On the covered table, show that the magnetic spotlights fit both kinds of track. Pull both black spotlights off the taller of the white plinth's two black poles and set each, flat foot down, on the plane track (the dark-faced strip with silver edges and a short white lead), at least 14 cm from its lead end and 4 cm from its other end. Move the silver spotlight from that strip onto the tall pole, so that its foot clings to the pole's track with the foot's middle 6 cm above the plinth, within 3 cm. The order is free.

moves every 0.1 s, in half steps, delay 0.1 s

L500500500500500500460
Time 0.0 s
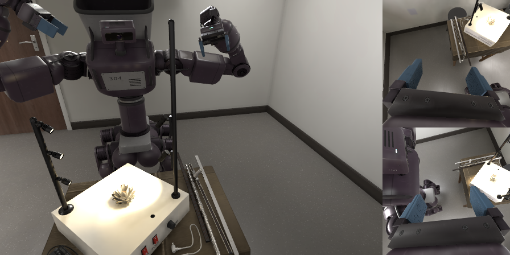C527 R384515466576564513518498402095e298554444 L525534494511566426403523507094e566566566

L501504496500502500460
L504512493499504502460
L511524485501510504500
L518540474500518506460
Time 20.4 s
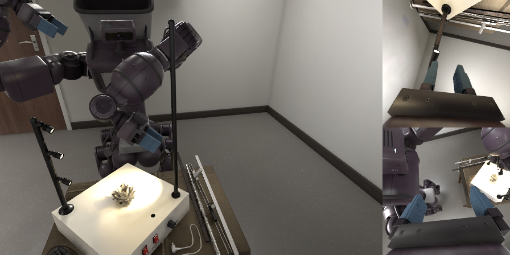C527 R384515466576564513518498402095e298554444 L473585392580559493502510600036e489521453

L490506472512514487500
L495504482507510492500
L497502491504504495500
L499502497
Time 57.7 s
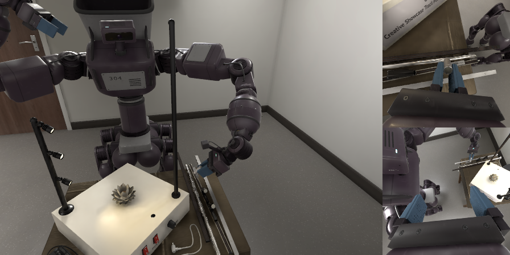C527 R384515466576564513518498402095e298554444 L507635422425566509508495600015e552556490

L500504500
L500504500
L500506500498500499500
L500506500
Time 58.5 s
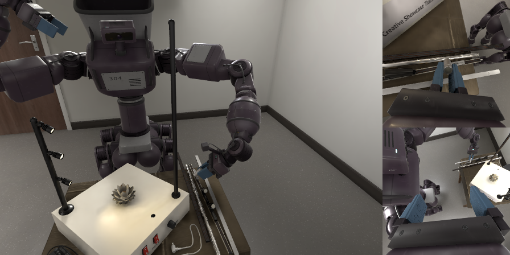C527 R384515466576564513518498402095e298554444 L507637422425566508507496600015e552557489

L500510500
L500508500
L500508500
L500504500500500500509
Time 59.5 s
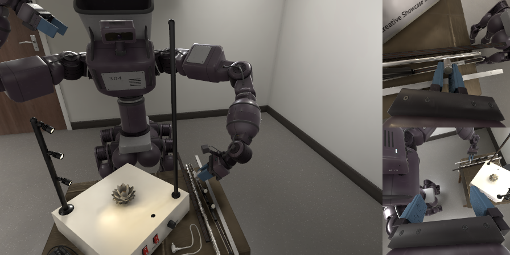C527 R384515466576564513518498402095e298554444 L507639422425566508507496600015e551559489

hold
hold
hold
hold
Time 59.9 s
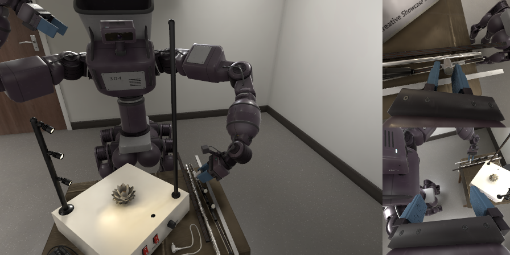C527 R384515466576564513518498402095e298554444 L507640422425566508508496600028e551559489

hold
L498500499499500496500
L496500501499500491500
L491498501499502483500
L489500503499504477500
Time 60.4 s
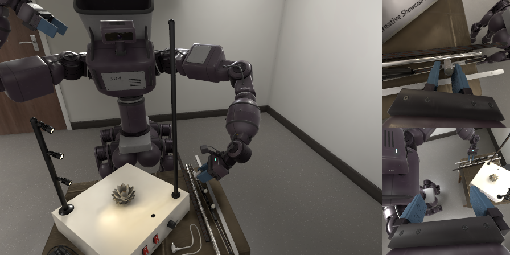C527 R384515466576564513518498402095e298554444 L507640422427568508507496600028e551558489

L487500500498504474500
L487500500497504476500
L491500501498502480500
L493500502498502487500
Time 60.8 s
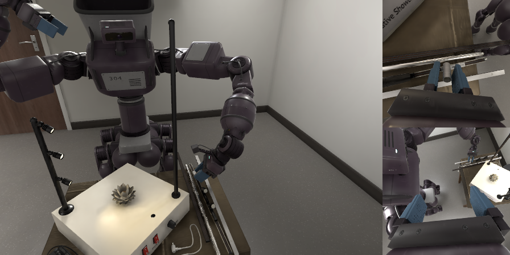C527 R384515466576564513518498402095e298554444 L504640422439579508509496600028e550553487

Le495486494
L498500499499500497500
hold
hold
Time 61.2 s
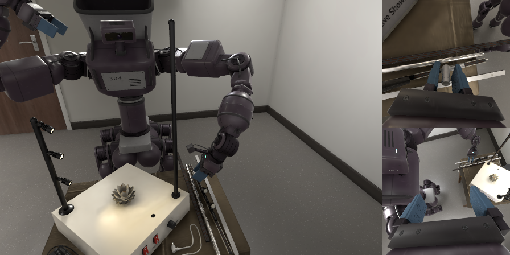C527 R384515466576564513518498402095e298554444 L503640423444583508510497599028e550550486

hold
L502500501500500500494
hold
hold
hold
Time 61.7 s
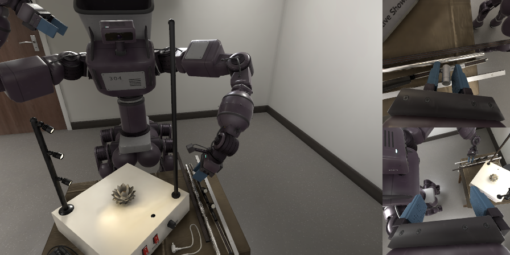C527 R384515466576564513518498402095e298554444 L504640423445583508510497600028e550550486

L500500500500500500494
hold
L500500500500500500494
hold
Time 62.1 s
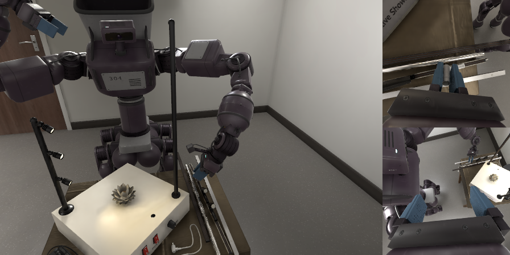C527 R384515466576564513518498402095e298554444 L504640423445583508510497600015e550550486

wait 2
L500498500500500500495
L500494500
L498484499
L498470499
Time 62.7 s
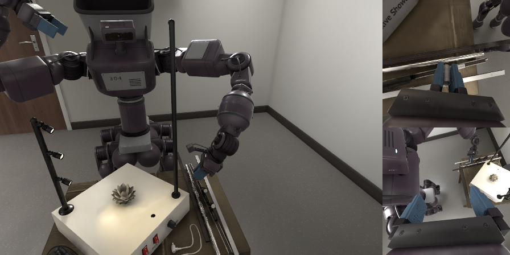C527 R384515466576564513518498402095e298554444 L504639423445583508509497600014e550549486

L496460499499498497500
L493454496496496492500
L488456490491492487500
L482458484484488483500
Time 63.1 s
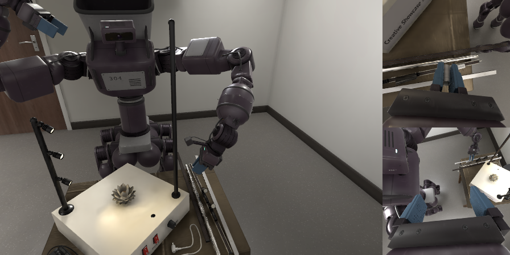C527 R384515466576564513518498402095e298554444 L503631422447585505507499600014e551545488

L476462482481486480500
L472464481478484476500e485440495
L470468482479482475500
L470468482477480474500
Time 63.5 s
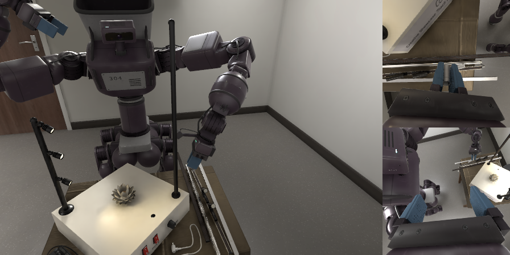C527 R384515466576564513518498402095e298554444 L498623418461591488498512599014e550535489

L470472482479480475500e470446482
L468472482477482474500e472456483
L467474484479482475500e476472482
L467472484477482474500e477484480
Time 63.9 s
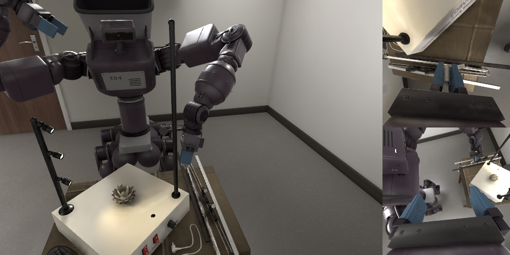C527 R384515466576564513518498402095e298554445 L491617415480593469489529595014e544524485

L470474482477480474500e483498480
L470474482475480473500e479504475
L470476482477480474500
L469476480476480476500
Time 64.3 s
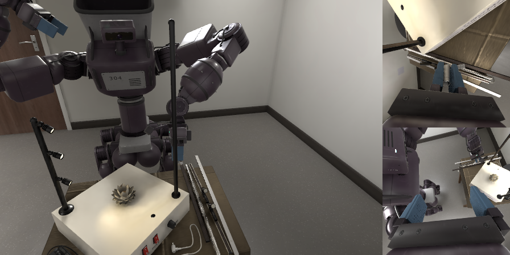C527 R384515466576564513518498402095e298554444 L485612412502588453483546587014e539522481

L471478478477482474500
L473480479477482474500
L474480477477482474500
L475482478477480474500
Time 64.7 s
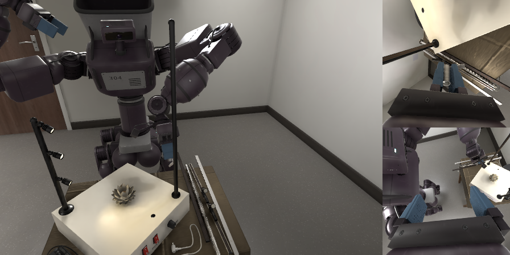C527 R384515466576564513518498402095e298554445 L479608407524578442482562576014e531522472

L479482475475480473500e431498453
L479486473477482474500
L482486469477482474500
L484488470477482474500
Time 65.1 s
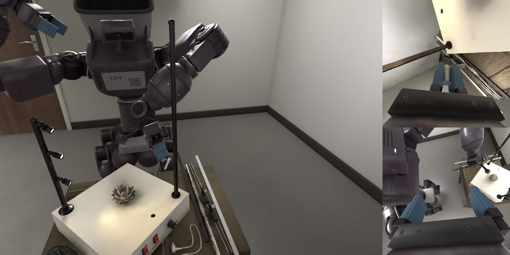C527 R384515466576564513518498402095e298554445 L475604402544561435486577562014e517522463

L487490467477482474500
L488492463477482474500
L493494460477482474500
L498498460478484476500
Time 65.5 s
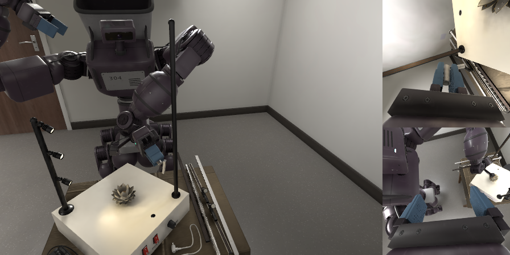C527 R384515466576564513518498402095e298554445 L472602395562541433493588547014e504526456

L501502463483486482500
L504504468486490485500
L507504477490494491500
L506506487495496494500
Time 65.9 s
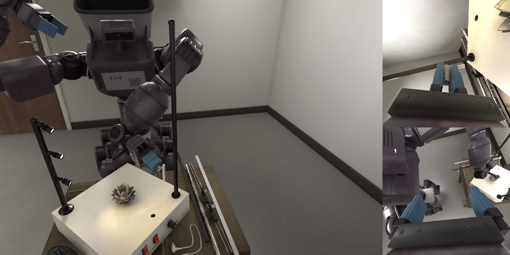C527 R384515466576564513518498402095e298554445 L473603387573524436501593536014e493533451

L504504493
hold
hold
hold
L503502499500500500509
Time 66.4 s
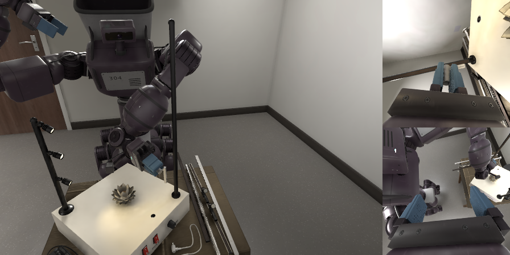C527 R384515466576564513518498402095e298554445 L473604386574523436502594535014e493534451

L504502495
L504502493
L504500493
L504500495500498500509
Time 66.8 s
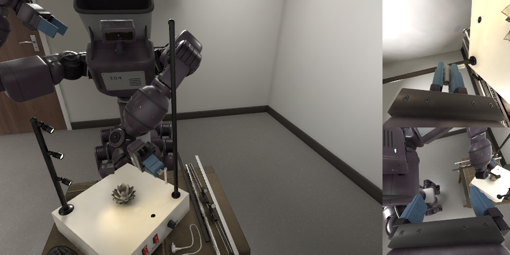C527 R384515466576564513518498402095e298554445 L474604385574523436502594535015e493534450

L506500495500498500509
L505502497500498500509
L505502497
L505500497500500500509
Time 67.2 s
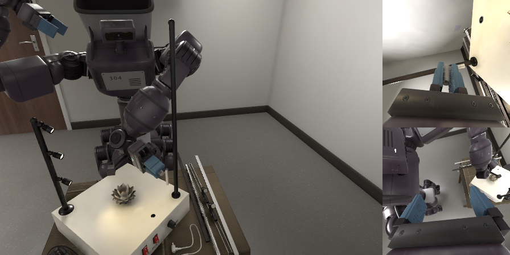C527 R384515466576564513518498402095e298554445 L475604385575523437501594535015e493535450

L505500497
L504500499
L504500499
L504500499
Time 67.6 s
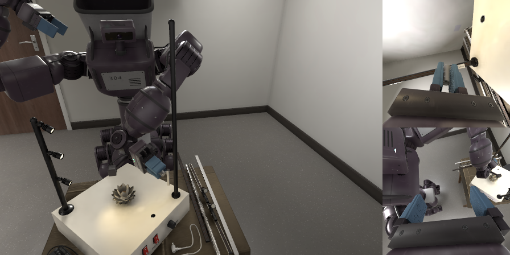C527 R384515466576564513518498402095e298554445 L476604384574523437501594535015e494535451

L504500499
hold
L502500501
hold
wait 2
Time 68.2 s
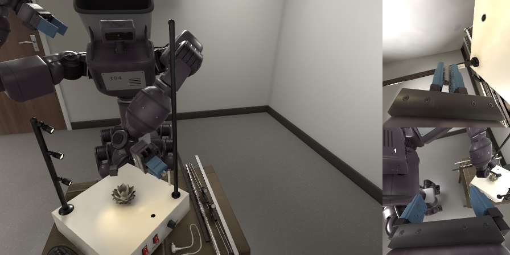C527 R384515466576564513518498402095e298554445 L477604384574523437501594535015e494535451

L502500501
L504500499
L506500500
L506500500
L506500500
